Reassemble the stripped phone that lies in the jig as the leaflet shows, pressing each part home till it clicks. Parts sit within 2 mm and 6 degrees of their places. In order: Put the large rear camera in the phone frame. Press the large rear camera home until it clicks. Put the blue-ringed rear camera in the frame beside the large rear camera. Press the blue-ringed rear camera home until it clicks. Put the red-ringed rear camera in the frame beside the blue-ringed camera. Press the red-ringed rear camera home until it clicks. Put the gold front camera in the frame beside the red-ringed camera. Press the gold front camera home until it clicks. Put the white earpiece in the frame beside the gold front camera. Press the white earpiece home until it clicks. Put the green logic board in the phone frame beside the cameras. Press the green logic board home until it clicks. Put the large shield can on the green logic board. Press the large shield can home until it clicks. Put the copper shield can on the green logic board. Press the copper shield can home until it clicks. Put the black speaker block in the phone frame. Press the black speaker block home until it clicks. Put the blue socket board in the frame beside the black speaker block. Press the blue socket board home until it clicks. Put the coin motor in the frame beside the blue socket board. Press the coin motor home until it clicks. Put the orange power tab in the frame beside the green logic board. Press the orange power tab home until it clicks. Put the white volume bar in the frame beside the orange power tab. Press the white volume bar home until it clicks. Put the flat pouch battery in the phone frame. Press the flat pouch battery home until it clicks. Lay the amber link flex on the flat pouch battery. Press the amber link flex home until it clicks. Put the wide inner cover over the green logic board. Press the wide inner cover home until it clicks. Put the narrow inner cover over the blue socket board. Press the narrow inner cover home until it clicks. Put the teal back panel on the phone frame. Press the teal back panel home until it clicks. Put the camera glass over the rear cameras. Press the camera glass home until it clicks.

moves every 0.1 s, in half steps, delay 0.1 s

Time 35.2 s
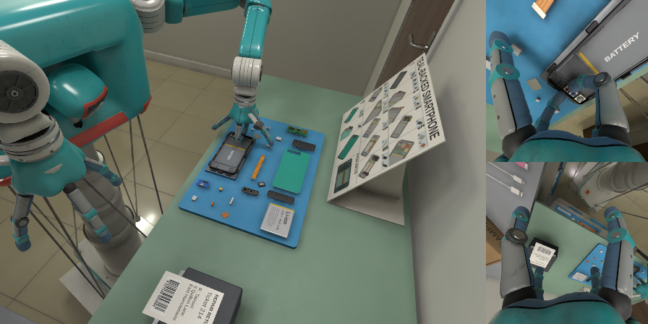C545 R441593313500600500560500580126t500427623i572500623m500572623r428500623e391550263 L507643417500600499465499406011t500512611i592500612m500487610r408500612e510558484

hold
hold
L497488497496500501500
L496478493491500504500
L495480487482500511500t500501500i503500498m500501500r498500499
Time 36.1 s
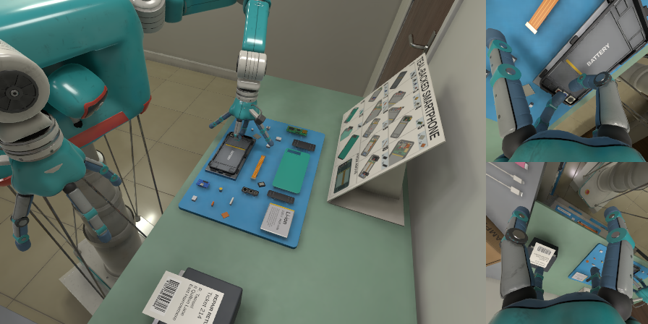C545 R441593312500600500560500580126t500427623i572500623m500572623r428500623e391550263 L505640412489597480467478408013t500513611i594500610m500487611r406500610e507556488

L495506489485500508500
L497508495i503500497r499500499
L498506499
L498506500
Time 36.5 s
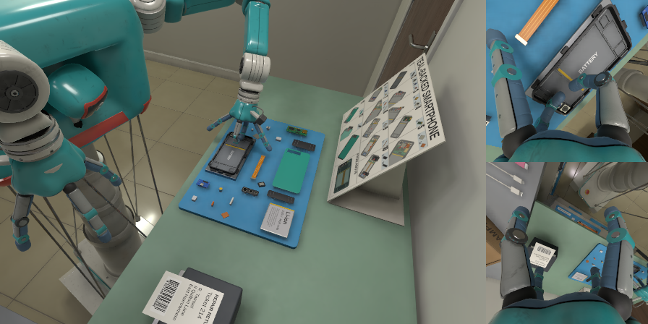C545 R441593313500600500560500580126t500427623i572500623m500572623r428500623e391550263 L504641409485595472467468411012t500513611i594500611m500487611r404500609e507557489

L499510502
L499512502m500499501e504500493
L498514500m500498502
L498516499m500496504
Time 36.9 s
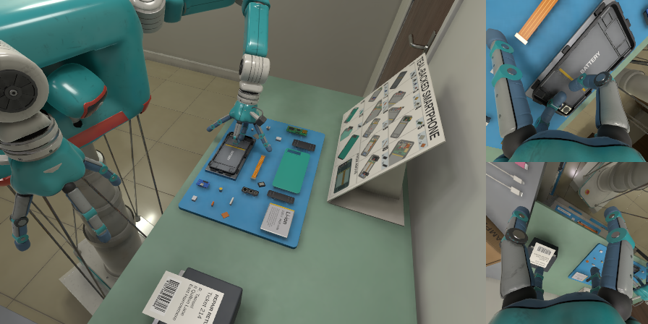C545 R441593313500600500560500580126t500427623i572500623m500572623r428500623e391550263 L504642410485595472467469411010t500513611i594500611m500490608r404500608e507557488

L498516499
Lm500494505
Lm500493506
Lm500492507
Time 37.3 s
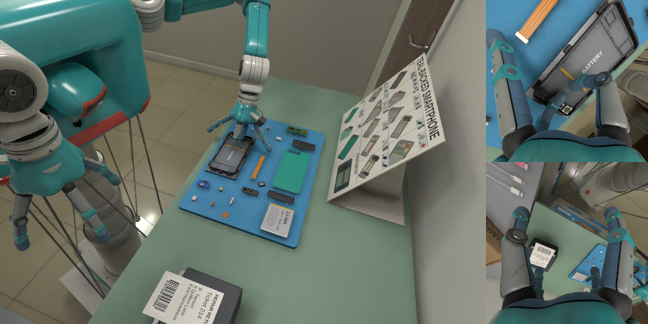C545 R441593313500600500560500580126t500427623i572500623m500572623r428500623e391550263 L505643410486595473467470410009t500513611i594500611m500491608r404500608e507557488

L495514497497502503500
Lm500491507
Lm500491507
L497512497m500490507
L498498499m500490507
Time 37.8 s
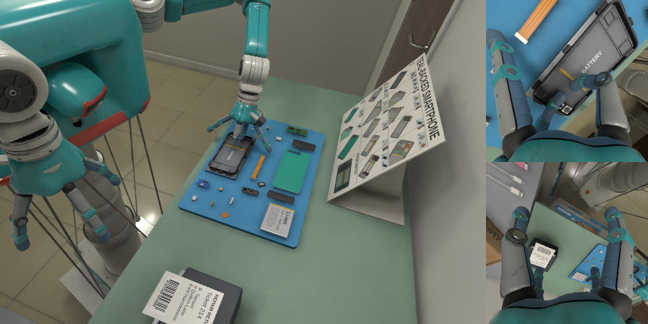C545 R441593313500600500560500580126t500427623i572500623m500572623r428500623e391550263 L504642410485595473467470411010t500513611i594500611m500490610r404500608e507557488

L498482500m500490507
L503464514502500500500m500491505
L512450532505500497500m500499500
L522452552511498493500m500505496
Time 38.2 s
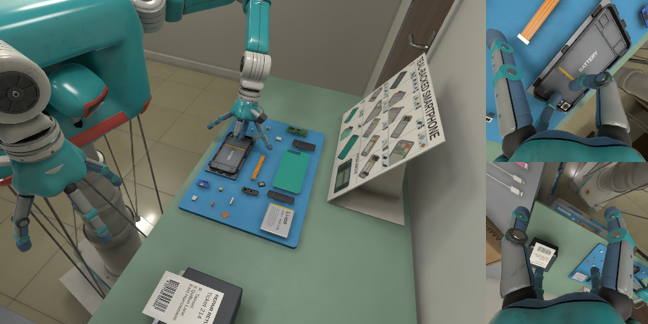C545 R442593312500600500560500580126t500427623i572500623m500572623r428500623e391550263 L505637412485596474467471410019t500513611i594500611m500480616r404500608e505552491

L530466569516498492500m500506495
L537482579520500489500
L539496581520500489500
L536512577520500489500
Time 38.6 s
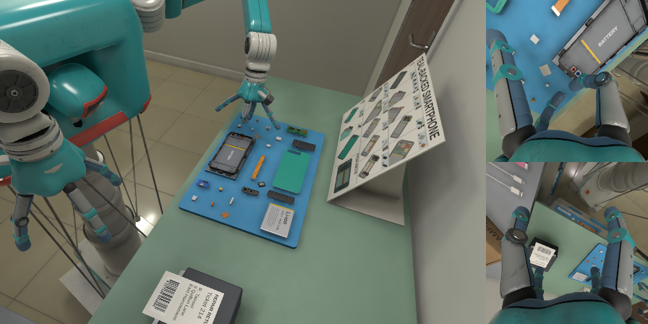C545 R441593312500600500560500580126t500427623i572500623m500572623r428500623e391550263 L513632427493599486466484407014t500513611i594500611m500486612r404500608e498546498

L533526572518500489500
L524534556515500492500
L518538539511500495500
L509534520
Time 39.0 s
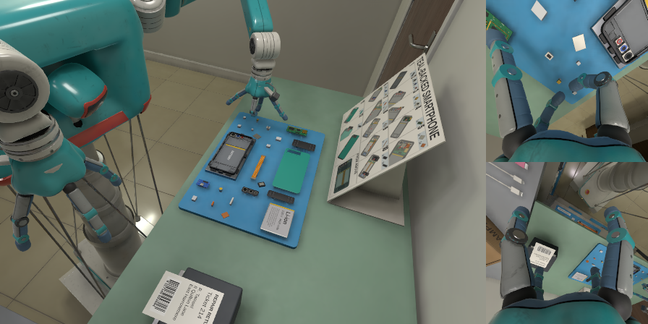C545 R441593313500600500560500580126t500427623i572500623m500572623r428500623e391550263 L519638441499600498465498406013t500513611i594500611m500486611r404500608e496547500

L502528508
L501514504
hold
hold
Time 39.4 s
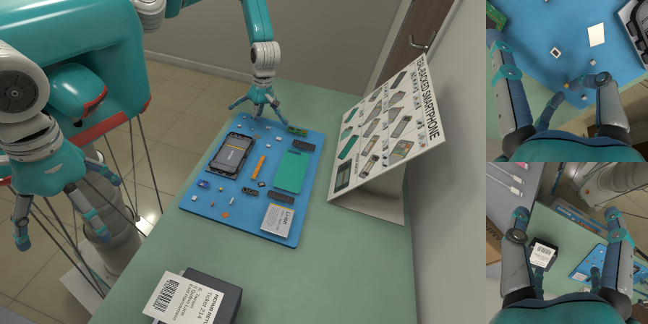C545 R441593313500600500560500580126t500427623i572500623m500572623r428500623e391550263 L520643443499600499465499406013t500513611i594500611m500486611r404500608e497549499

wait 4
L500502500
L500506498501498498500
L498508499
L498506500
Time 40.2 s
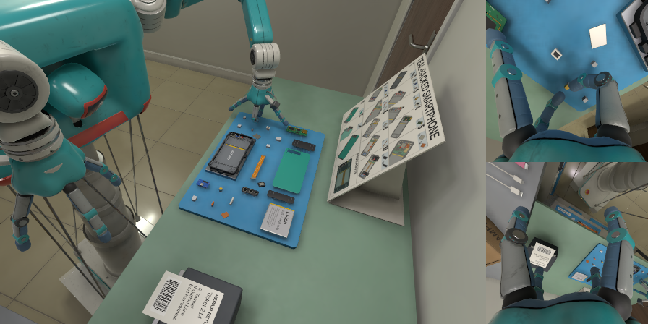C545 R441593313500600500560500580126t500427623i572500623m500572623r428500623e391550263 L520645442500600500466500406013t500513611i594500611m500486611r404500608e498550499

L500504502
hold
L498500500
Lt500496500i502500498m500504500
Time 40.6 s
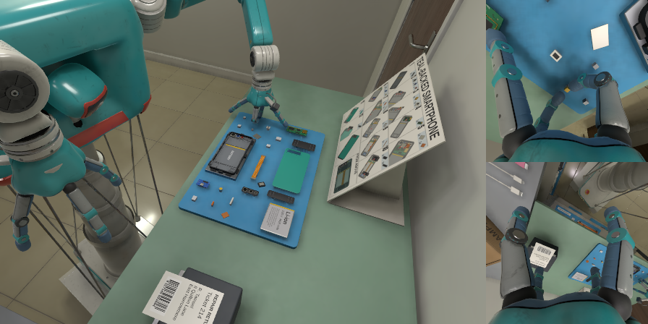C545 R441593313500600500560500580126t500427623i572500623m500572623r428500623e391550263 L520646443501600500466500406013t500513611i594500611m500486611r404500608e498550499

Lm500505500
Lt500495500m500505500
Lt500495500m500506499
Lt500495500m500506499
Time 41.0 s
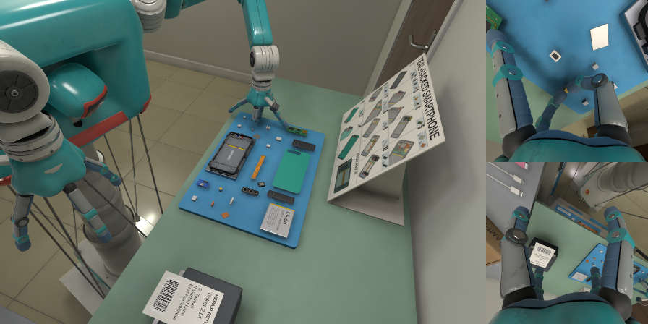C545 R441593313500600500560500580126t500427623i572500623m500572623r428500623e391550263 L520646443500600500466500406003t500508611i593500611m500491612r404500608e498550499

Lt500500499m500502499
Lt500499498i502500499m500503497r502500502
Li501500499r503500503
Lt500499499r504500503
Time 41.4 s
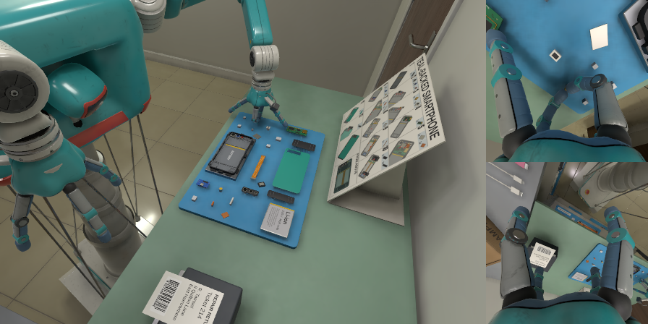C545 R441593313500600500560500580126t500427623i572500623m500572623r428500623e391550263 L520645443500600500466500406002t500508611i594500611m500492611r405500610e498550499

Li498500501m500502499r504500503
Li497500502
L500496502
L498484500i498500502r501500501
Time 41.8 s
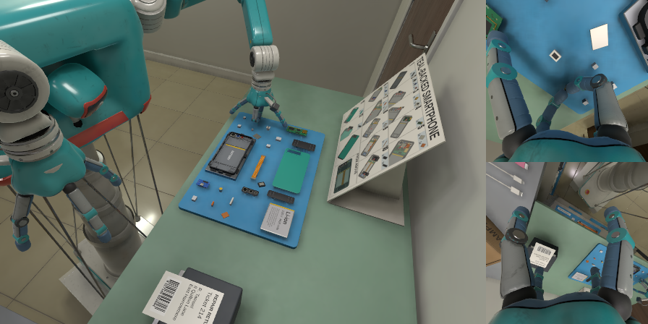C545 R441593313500600500560500580126t500427623i572500623m500572623r428500623e391550263 L520645443500600500466500406002t500508611i591500612m500492611r409500612e498550499

L497468497
L492456484
L486452469
L478460448498500500500
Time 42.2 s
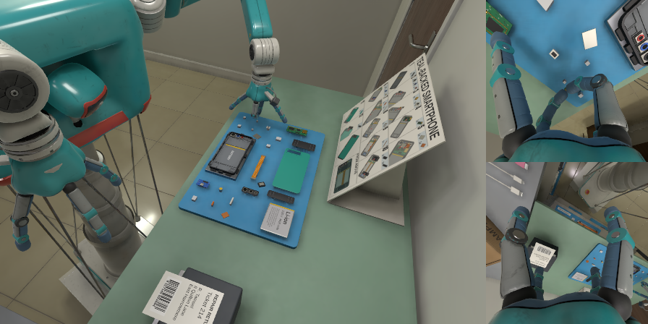C545 R441593313500600500560500580126t500427623i572500623m500572623r428500623e391550263 L519637439501600500466500406002t500508611i590500614m500492611r409500613e497548499

L474472428
L470490423e543518452
L469504427
L475516440
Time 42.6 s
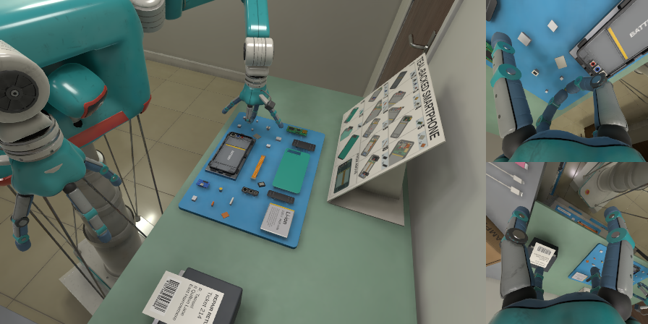C545 R441593312500600500560500580126t500427623i572500623m500572623r428500623e391550263 L512635422500600499466499406002t500508611i590500614m500492611r409500613e505551490

L481526457
L490528476
L495522489498502500500
L497512497
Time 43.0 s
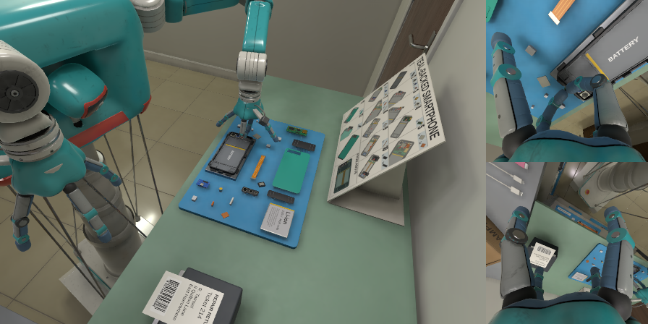C545 R441593312500600500560500580126t500427623i572500623m500572623r428500623e391550263 L510641417500600499465499406002t500508611i590500614m500492611r410500613e510557484

L498502500500500500500
hold
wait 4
L498502500
L498506500
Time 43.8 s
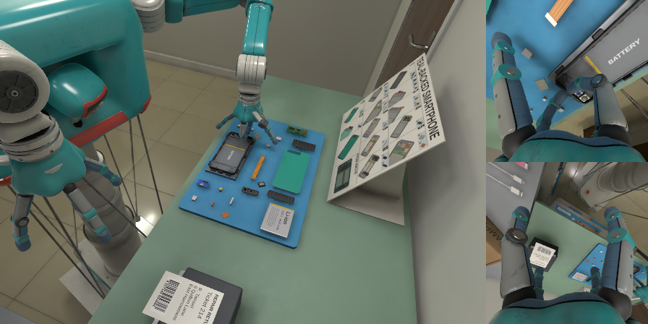C545 R441593312500600500560500580126t500427623i572500623m500572623r428500623e391550263 L510641417500600499466499406002t500508611i590500614m500492611r410500613e510557484

L500508500
L500504500
L498502500
Lm500501499
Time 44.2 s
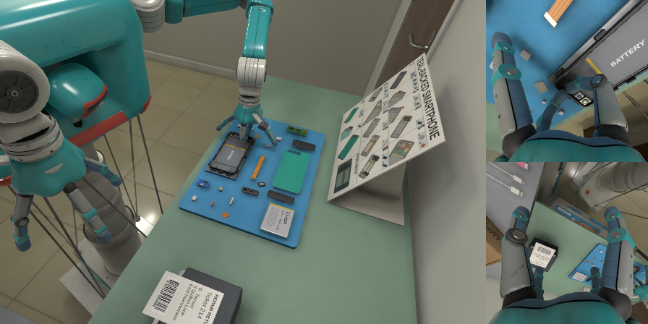C545 R441593312500600500560500580126t500427623i572500623m500572623r428500623e391550263 L510643417500600499466499406002t500508611i590500614m500492611r410500613e510558483

Lm500501500
Lt500501500m500499500
Lt500502500m500497500
Lt500504500m500496501
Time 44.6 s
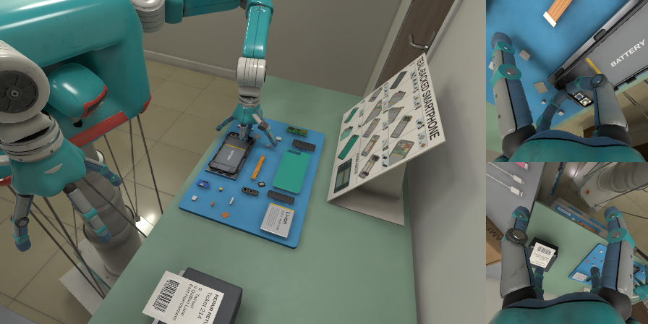C545 R441593312500600500560500580126t500427623i572500623m500572623r428500623e391550263 L510643417500600499465499406004t500509611i590500614m500492610r410500613e510558483

Lt500504500m500495501
hold
Lm500496501
Lm500497501
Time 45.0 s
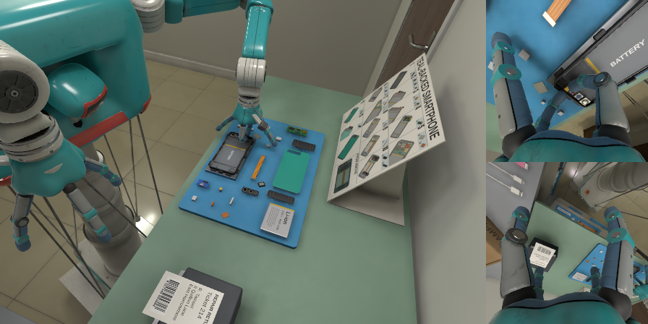C545 R441593313500600500560500580126t500427623i572500623m500572623r428500623e391550263 L510643417500600499465499406011t500513611i590500614m500488611r410500613e510558483

Lm500497501
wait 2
L498486499497500503500
L496476493491500506500
L494478485482500511500i502500498m500500501r498500498
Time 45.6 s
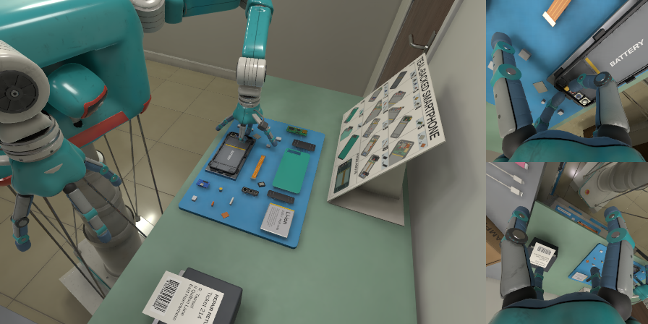C545 R441593312500600500560500580126t500427623i572500623m500572623r428500623e391550263 L510642416498600497466497406014t500513611i590500614m500486611r410500613e510557484

L491486482476500512500i504500497m500501500r496500497
L491494480475500515500i505500496r495500496
L491500480475502515500
L494506483478502512500i502500498
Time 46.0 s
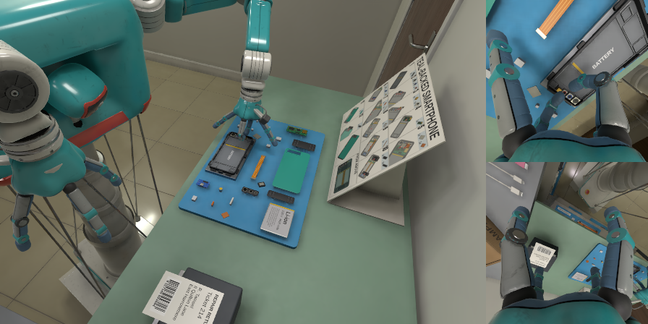C545 R441593313500600500560500580126t500427623i572500623m500572623r428500623e391550263 L508640411488597481467478408013t500513611i594500610m500486612r405500610e507556488

L495510489485500508500r499500499
L497510495i501500499
L498508499498500500500i503500497
L498508500
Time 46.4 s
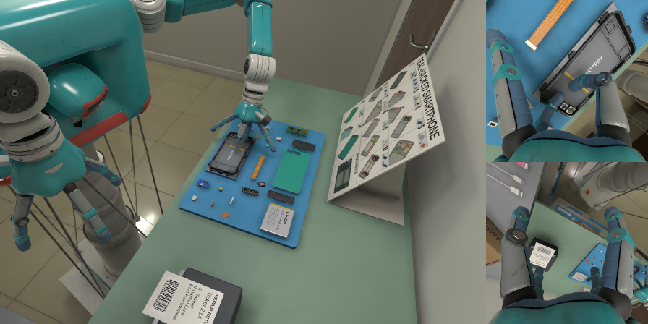C545 R441593313500600500560500580126t500427623i572500623m500572623r428500623e391550263 L507642409484595472468468411012t500513611i594500611m500487611r404500609e507558489

L498510500i503500497
L498512500
L498514500i503500497m500498502
L498516500
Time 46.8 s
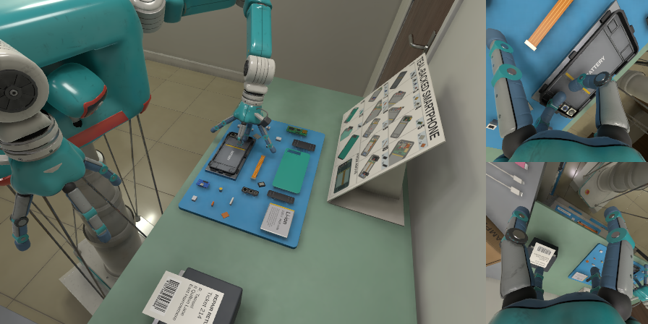C545 R441593313500600500560500580126t500427623i572500623m500572623r428500623e391550263 L507642409485595472468469411010t500513611i594500610m500489609r404500609e507558488

L498516499m500496504
Lm500495505
R502498500 Lm500494506
Lm500493506
Lm500492507
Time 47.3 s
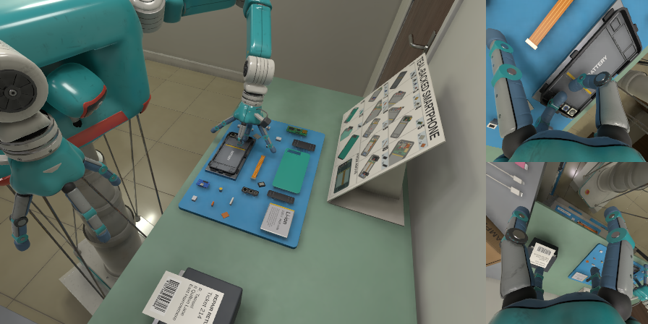C545 R441593313500600500560500580126t500427623i572500623m500572623r428500623e391550263 L507643409485595473468470410009t500513611i594500610m500490609r404500609e508558488

L498512499
L498498499m500491507
L499482502m500491507
L513468517503500497500
L527460534510500491500m500499500
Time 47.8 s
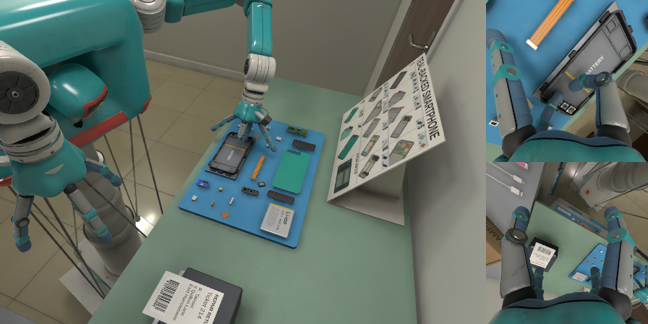C545 R442593312500600500560500580126t500427623i572500623m500572623r428500623e391550263 L509639411486595474467470410017t500513611i594500610m500482616r404500609e506556490

L542468551515500488500m500504496
L555482562519498487500
L560498567523498484500m500503497
L556510564521500484500
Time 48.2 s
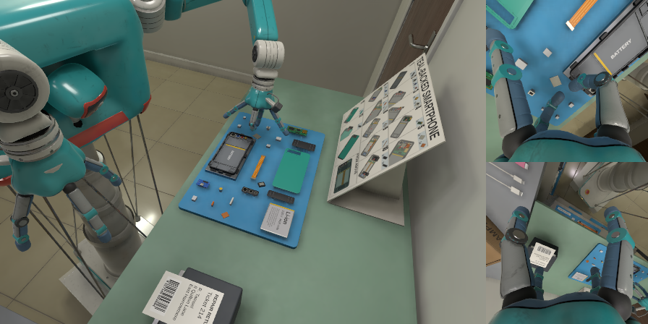C545 R442593313500600500560500580126t500427623i572500623m500572623r428500623e391550263 L520636423495599487466487407013t500513611i594500610m500486612r404500609e503552493

L547520554517500487500
L535526539514500490500
L520528522509500494500e507506494
L509524512e506504492
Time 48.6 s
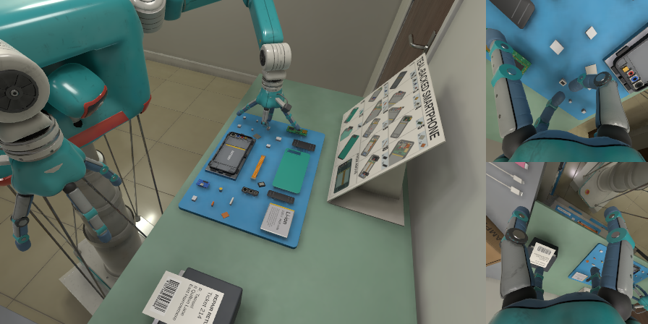C545 R442593312500600500560500580126t500427623i572500623m500572623r428500623e391550263 L528642433503600498465499406013t500513611i594500610m500486611r404500609e503553493

L501512504501500498500
L499502502
hold
hold
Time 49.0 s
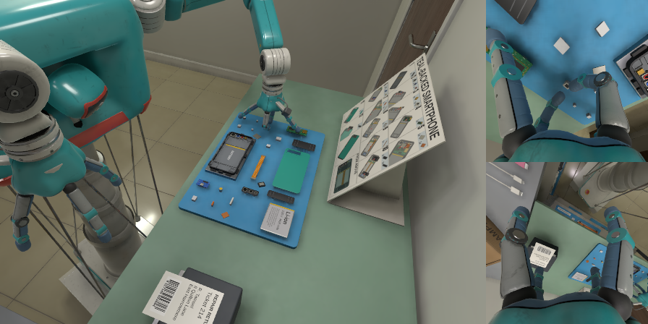C545 R441593312500600500560500580126t500427623i572500623m500572623r428500623e391550263 L528643433504600498465500406013t500513611i594500610m500486611r404500609e504553493

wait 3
L500502500
L500506500
L498508500
L498506500499498502500
L500504500
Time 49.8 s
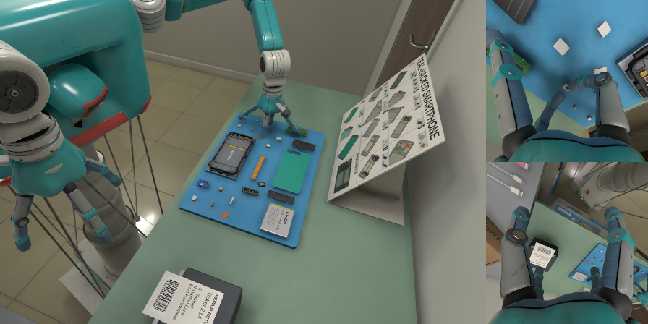C545 R441593312500600500560500580126t500427623i572500623m500572623r428500623e391550263 L528645433503600498466499406013t500513611i594500610m500486611r404500609e504554492

L500502500500500500500
hold
hold
L498498500t500496500i502500498m500504500
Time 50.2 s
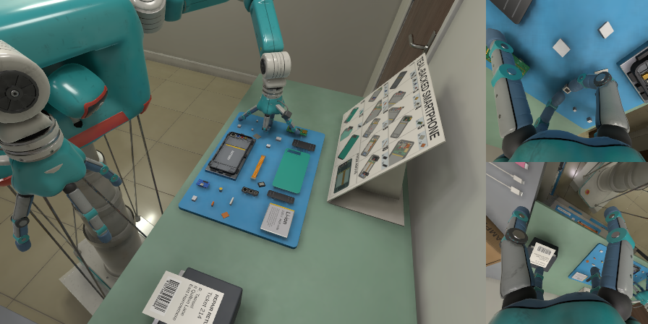C545 R441593312500600500560500580126t500427623i572500623m500572623r428500623e391550263 L528646433503600498466499406013t500513611i594500610m500486611r404500609e504554492

Lm500505500
Lt500496500m500505500
Lt500495500m500505499
Lt500500499m500502499
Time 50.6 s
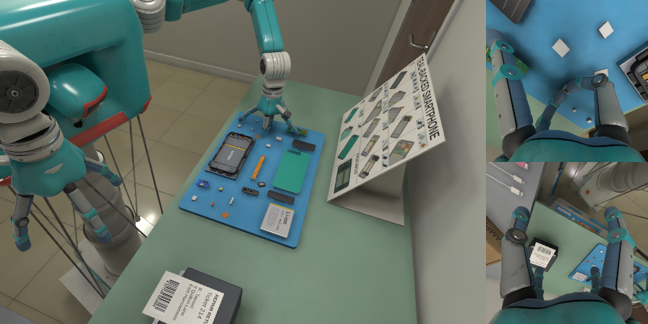C545 R441593312500600500560500580126t500427623i572500623m500572623r428500623e391550263 L528646433503600498466499406005t500508611i594500611m500490612r404500609e504554492

Lt500500499i501500499m500503498r502500502
Lr504500503
Lt500498499i499500500
Lr503500502
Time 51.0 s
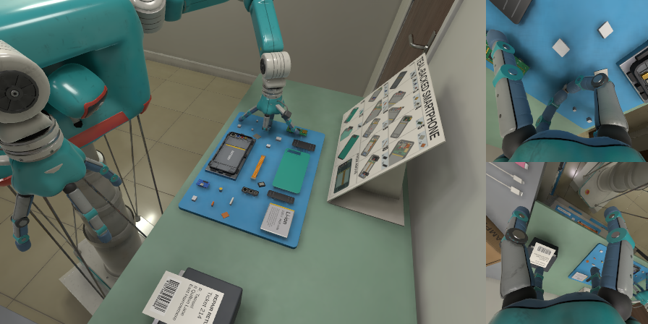C545 R441593312500600500560500580126t500427623i572500623m500572623r428500623e391550263 L528646433503600498466499406005t500509611i591500613m500491611r408500612e504554492

Lt500498500r502500502
hold
L498496500
L498484499
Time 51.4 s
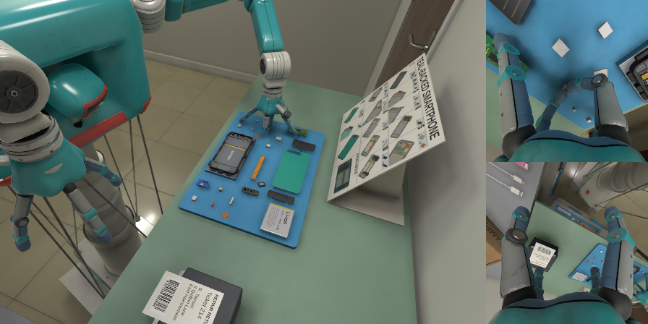C545 R441593312500600500560500580126t500427623i572500623m500572623r428500623e391550263 L528646433503600498466499406004t500509611i589500615m500491611r409500613e504554492

L493472496
L481468480r499500499
L466474463500502500500
L454484450500504500500
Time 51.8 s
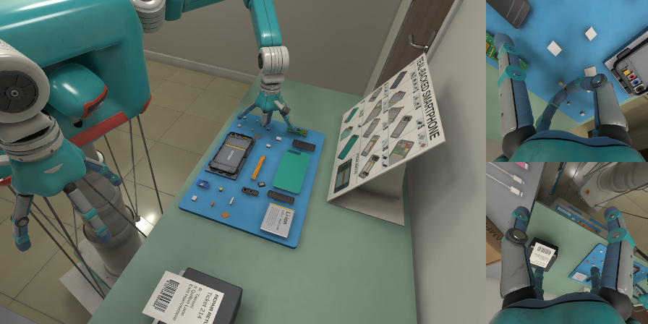C545 R441593313500600500560500580126t500427623i572500623m500572623r428500623e391550263 L524640428503600498465499406004t500508611i589500615m500491611r409500613e505553492

L451490444r501500501
L454498450500502500500
L461504460
L472508472498502500500t500498498r499500499
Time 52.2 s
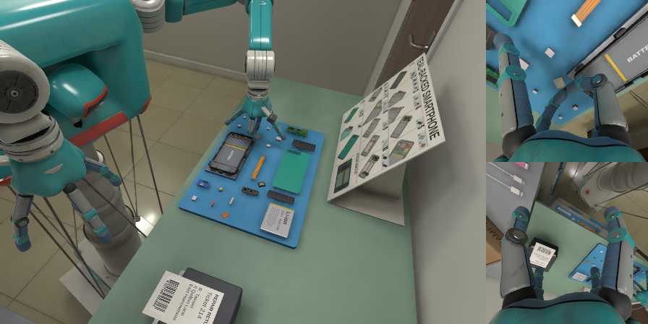C545 R441593312500600500560500580126t500427623i572500623m500572623r428500623e391550263 L514640417503600498463499407004t500508611i589500615m500491611r410500614e509557485

L483510484
L492506494
Lr501500500
hold
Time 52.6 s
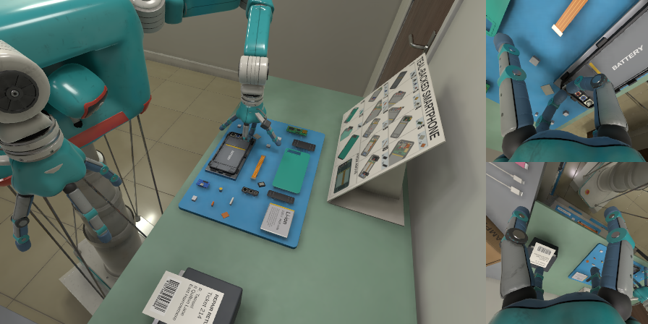C545 R441593312500600500560500580126t500427623i572500623m500572623r428500623e391550263 L513642415502600498463499407004t500508611i589500615m500491611r410500613e510558483

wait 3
L498498500
hold
hold
L500502500
L500504500
L498506500
